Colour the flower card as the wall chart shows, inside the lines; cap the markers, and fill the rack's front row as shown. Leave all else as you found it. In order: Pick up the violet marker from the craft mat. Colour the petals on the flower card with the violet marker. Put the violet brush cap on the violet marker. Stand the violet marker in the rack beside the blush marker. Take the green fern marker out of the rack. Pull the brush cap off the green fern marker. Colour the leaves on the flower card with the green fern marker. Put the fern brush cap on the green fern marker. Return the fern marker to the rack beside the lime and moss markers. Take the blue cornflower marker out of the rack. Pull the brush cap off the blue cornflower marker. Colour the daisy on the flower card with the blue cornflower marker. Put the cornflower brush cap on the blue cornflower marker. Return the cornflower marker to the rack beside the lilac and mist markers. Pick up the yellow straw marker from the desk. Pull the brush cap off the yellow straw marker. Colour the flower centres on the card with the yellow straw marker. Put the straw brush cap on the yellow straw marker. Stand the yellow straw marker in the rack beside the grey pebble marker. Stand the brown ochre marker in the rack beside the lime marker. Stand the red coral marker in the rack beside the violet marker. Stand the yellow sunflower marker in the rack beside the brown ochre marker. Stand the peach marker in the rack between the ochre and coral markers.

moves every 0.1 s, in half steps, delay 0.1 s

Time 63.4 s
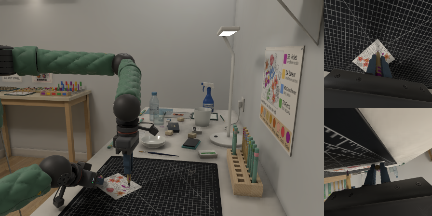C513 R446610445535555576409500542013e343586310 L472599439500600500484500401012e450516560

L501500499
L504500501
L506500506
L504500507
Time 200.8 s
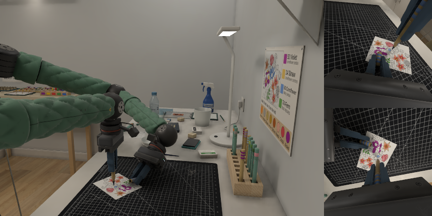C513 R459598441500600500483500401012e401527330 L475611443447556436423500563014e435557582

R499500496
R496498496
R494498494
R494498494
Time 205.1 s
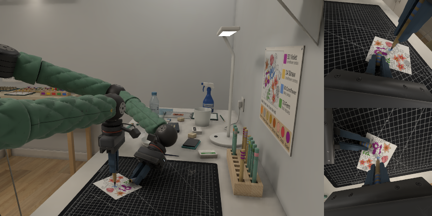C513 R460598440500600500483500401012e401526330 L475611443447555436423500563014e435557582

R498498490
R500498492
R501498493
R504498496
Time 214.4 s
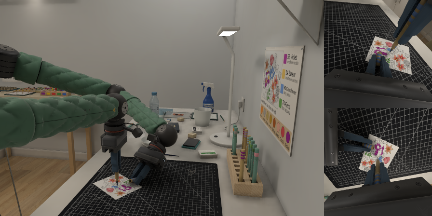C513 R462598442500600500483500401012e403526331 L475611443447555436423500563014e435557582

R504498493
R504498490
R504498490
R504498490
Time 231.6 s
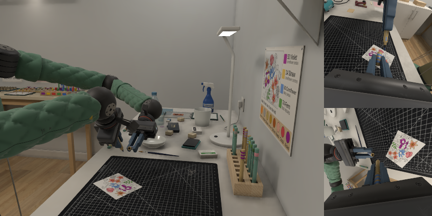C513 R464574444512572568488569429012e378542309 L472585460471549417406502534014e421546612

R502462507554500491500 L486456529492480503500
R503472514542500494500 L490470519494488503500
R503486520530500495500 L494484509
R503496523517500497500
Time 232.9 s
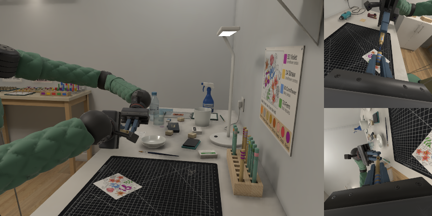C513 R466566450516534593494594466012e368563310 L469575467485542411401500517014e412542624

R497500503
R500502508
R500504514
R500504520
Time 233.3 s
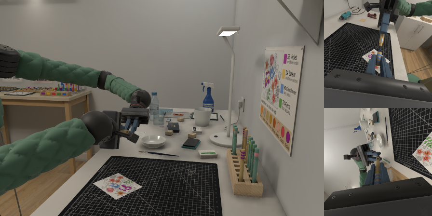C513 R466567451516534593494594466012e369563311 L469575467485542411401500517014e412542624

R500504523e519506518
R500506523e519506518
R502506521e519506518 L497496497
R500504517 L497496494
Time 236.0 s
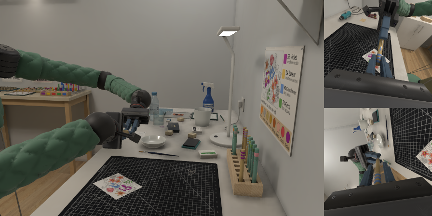C513 R467569457516535592494594466028e372564314 L469575468485542411401500517014e411543625

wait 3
R497494492 L499498504
R494490483 L499502510
R492486470 L500504517
R491482458 L505506524500500497500
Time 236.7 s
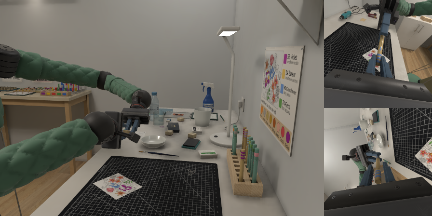C513 R466568455516535592494594466028e371563313 L469576469485542411401500517014e411543625

R491480452 L512506528501500493500e494498506
R491480455 L523506528504500487500
R492486465 L539502521507502473500
R493490476 L554500513511504460500
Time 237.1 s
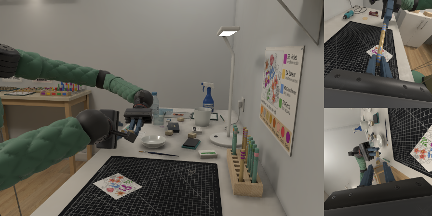C513 R465565445516535592494594466028e366561308 L473578476488545411402507517014e408542628

R496494487 L568494504515504450500
L578492500519504443500
L581488500523506442500
L581488500524508443500e540476464
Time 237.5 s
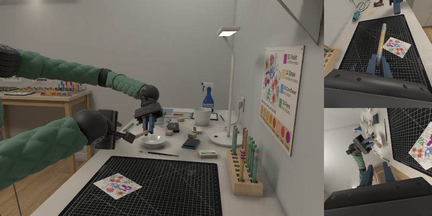C513 R464564443516535592494594466028e364561307 L489578477504556417412540523014e412539625

L582488499527512443500e542474462
L582488501529512444500e542476460
Re509502506 L579488501530512449500e539478457
L581486503534514450500e542478454
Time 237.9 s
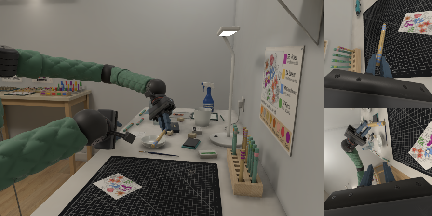C513 R464564443516535592494594466028e364561307 L507576477523566429437566542014e419532620

L581486500536514451500e543478450
L579488501539516454500e544478445
L579486501540516455500e544478443
L581486503545516457500e543478441
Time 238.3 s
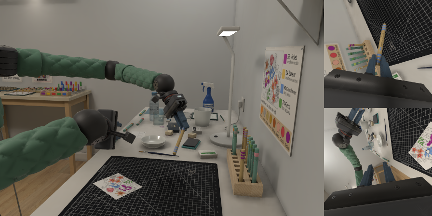C513 R464564443516535592494594466028e364560307 L525574478540573444468568566014e427526611

L581484503547518460500e543472438
L576486501546518464500e543470436
L576486501549516467500
L576486504550516468500
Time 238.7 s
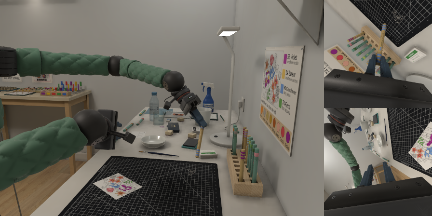C513 R464564443516535592494594466028e364561307 L543571478555575463496547588014e434519601

L576484504550516471500
L574486504548516477500e538476420
L569490500539512482500e535480420
L564492497528508488500e530492426
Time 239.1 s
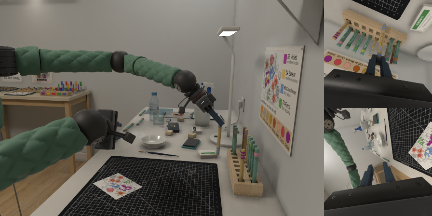C513 R464564443516534593494594466028e364561306 L560568479567572482514511598014e442513588

L556500493515504493500e527506432
R499496501 L554500493507502496500
L551500493
L549500492
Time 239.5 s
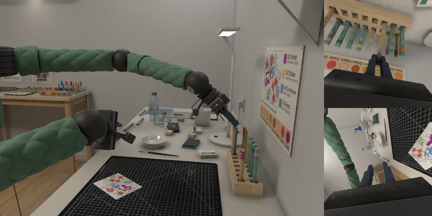C513 R464564443516534593494594466028e364561306 L573569478570571488517500598014e446511576

L542500494
L534500494
L524500495
L516498498e512508456
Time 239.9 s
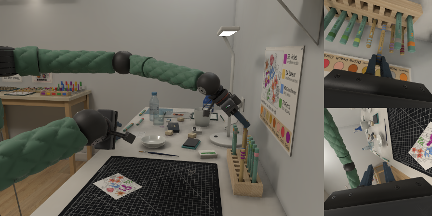C513 R464564443516534593494594466028e364561306 L583569476570571488517500599014e449513566

L506496500e509506467
Re509504508
Re507502510 Le507518476
L499492501
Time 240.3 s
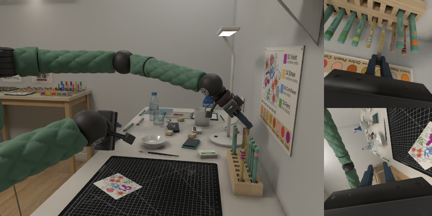C513 R464564443516534593494594466028e364561306 L584569476570571488517500599014e449512565

hold
hold
hold
hold
hold
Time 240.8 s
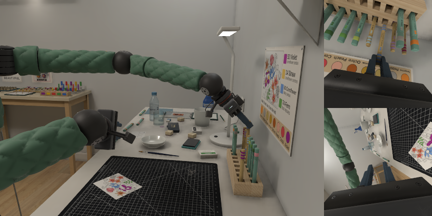C513 R464564443516534593494594466028e364560306 L584570476570571488517500599014e449513565

hold
L497496503
R499498504
L497496503
hold
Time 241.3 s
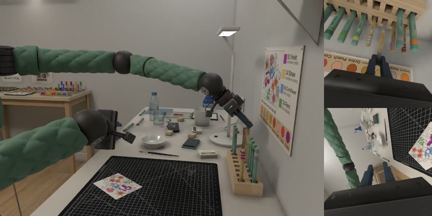C513 R464564443516534593494594466028e364560306 L584569476570571488517500599014e449513565

hold
hold
L497502500
L497508500
L497512500
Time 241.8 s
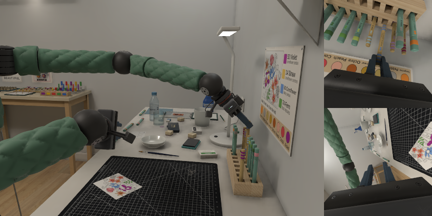C513 R464564443516534593494594466028e364560307 L584570476570571488517500599014e449513565

L496514501
L496520501
L497526503
L499530501
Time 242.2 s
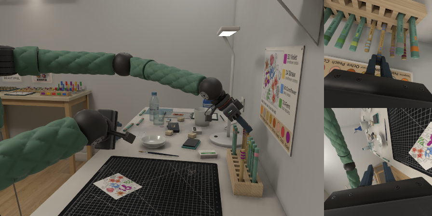C513 R464564443516534593494594466028e364560307 L584575476570571488517500599014e449515565

L499532501
L497522500
R499496501 L497510503e505512474
L497502503
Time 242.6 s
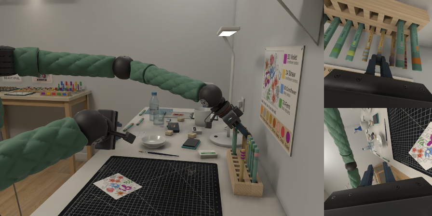C513 R464564443516534593494594466028e364560307 L584581476570571488517500599014e450519564

L497498503
hold
hold
L497496500500500500510
L497496500500500500507
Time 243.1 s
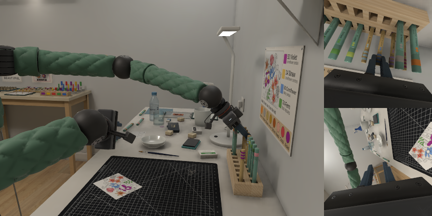C513 R464564443516534593494594466028e364560307 L584581476570571488517500599014e450518564

hold
hold
hold
hold
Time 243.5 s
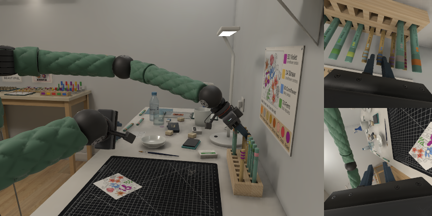C513 R464564443516534593494594466028e364560307 L584581476570571488517500599021e450518563

hold
hold
L493494504
L487488504
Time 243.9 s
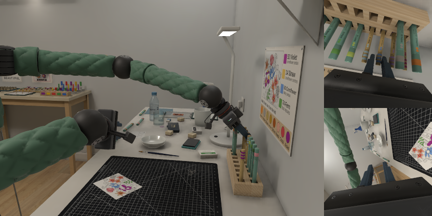C513 R464564443516534593494594466028e364560307 L584581476570571488517500599021e450518563

L482474505
L472464503
L458458509504502501500
L445460517507506504505e492478528
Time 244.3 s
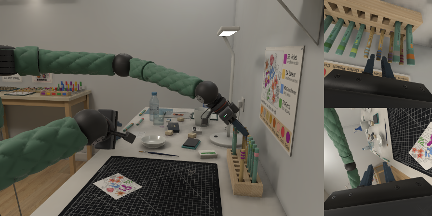C513 R464564443516534593494594466028e364560307 L580576477570571488517500599021e449516568

L425472523513510507500e489474540
L411488531519516510500e485478544
L399508536524522512500e480488553
L390518542529524514500e480488550
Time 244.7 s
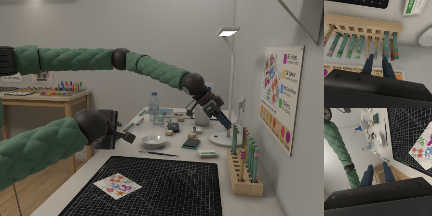C513 R464564443516534593494594466028e364560307 L561572483564576490529488595026e443508584

L383528543530526515500e478488548
L385528542529528516500e477488547
L385526542527530518500e477488544
L382528542529530519500e477490541
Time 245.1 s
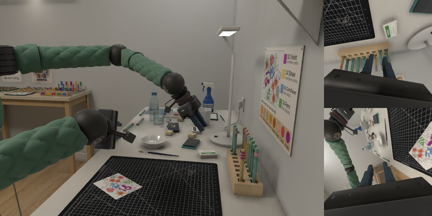C513 R464564443516534593494594466028e364560307 L539577491555583495546474585026e438504594

L382526542527530518500e478492537
L383526543526530519500e477496539
L382526544524532521500e477496536
L383526543523532519500e477494533
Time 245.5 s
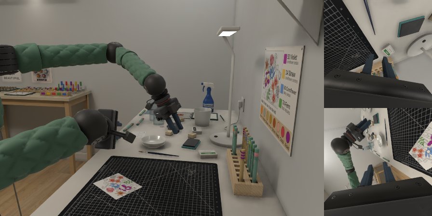C513 R464564443516534593494594466028e364560307 L515583500544590501567467566026e431501606

L382528542522532521500e475496534
L382526542520532522500e475502534
L382526542520534522500e476500530
L385524542519534521500
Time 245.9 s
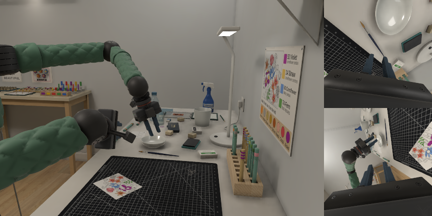C513 R464564443516534592494594466028e364560307 L490589509531595506585469543026e424500615

L383526543517534522500
L385524542516534524500e476506527
L385524542513534524500e475506526
L386524540512532522500e475506526
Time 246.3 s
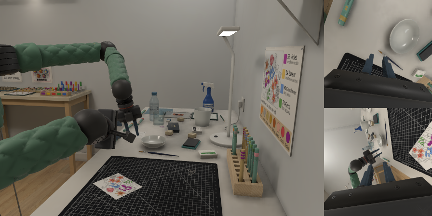C513 R464564443516535592494594466028e364560307 L465595518518598511597480516026e417500624

L392526537512530522500
L402528533510530521500
L418532527507524518500
L442528519506518514500
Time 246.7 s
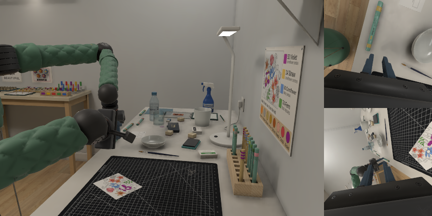C513 R464564443516535592494594466028e364560307 L443601526506599516600495493026e410502631

L468522510
L485516505e508506491
L494506500e508498494
L499500499500500500500
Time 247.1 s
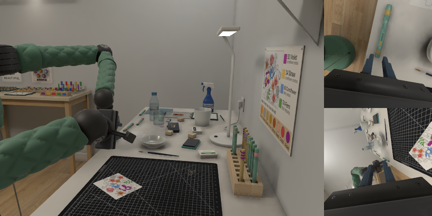C513 R464564444516535592494594466028e364560307 L437606528503598517599500487026e408505632

hold
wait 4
L497498497
L499498496
hold
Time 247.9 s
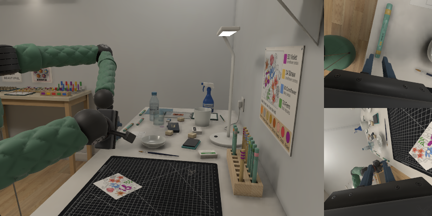C513 R464564444516535592494594466028e364560307 L437606528503598517599500487026e409504632

L499496499
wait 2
L497502500
L497506500
L497512500
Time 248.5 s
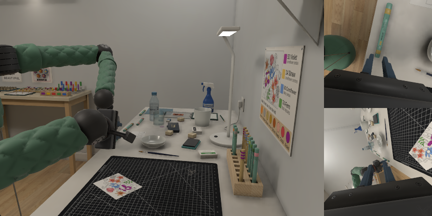C513 R464564443516535592494594466028e364560307 L437607528502598517599500487026e409505632

L497516500
L497518500
L497518500
L497514500
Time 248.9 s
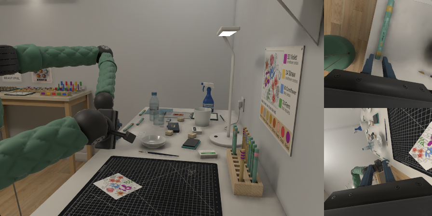C513 R464564443516535592494594466028e364560307 L437610528502598517599500487026e410506631

L499508499
L499502499
hold
hold
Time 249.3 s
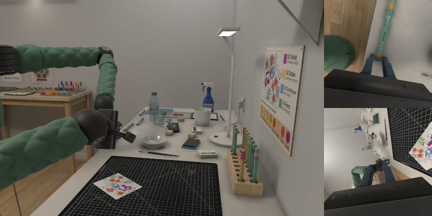C513 R464564444516535592494594466028e364560307 L437613528502598517599500487026e410508631

L499496499500500500474
hold
hold
hold
hold
